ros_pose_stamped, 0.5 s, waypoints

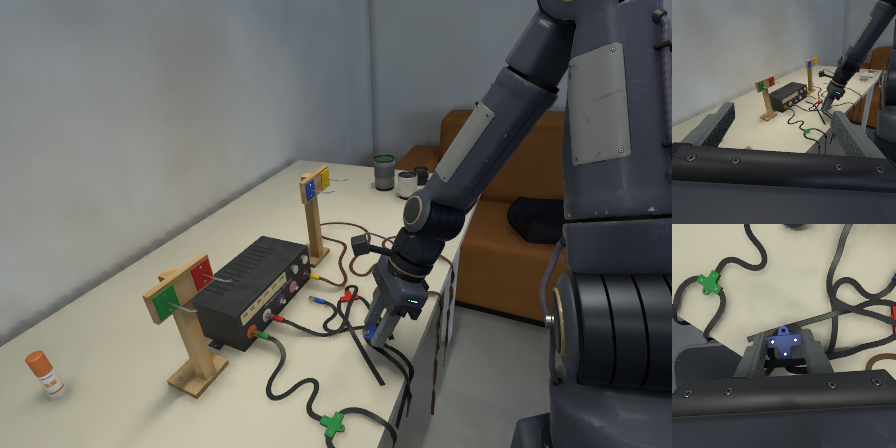R 254 -437 848, 43 1 -90, -1 -100 -2, 39. L 360 80 1137, 13 -99 -7, -97 -11 -22, 110. Camera 361 14 1315, -11 -87 -49, -98 17 -8
right_pose: {position: {x: 0.2539, y: -0.4366, z: 0.8481}, orientation: {x: -0.976, y: 0.007, z: -0.219, w: 0.009}}
right_gripper: {position: 0.0390}
left_pose: {position: {x: 0.3598, y: 0.0797, z: 1.1373}, orientation: {x: 0.493, y: -0.541, z: 0.560, w: 0.389}}
left_gripper: {position: 0.1100}

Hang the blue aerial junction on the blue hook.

right_pose: {position: {x: 0.2312, y: -0.5786, z: 0.9555}, orientation: {x: -0.880, y: 0.147, z: -0.444, w: -0.080}}
right_gripper: {position: 0.0297}
left_pose: {position: {x: 0.3594, y: 0.0796, z: 1.1374}, orientation: {x: 0.493, y: -0.541, z: 0.560, w: 0.388}}
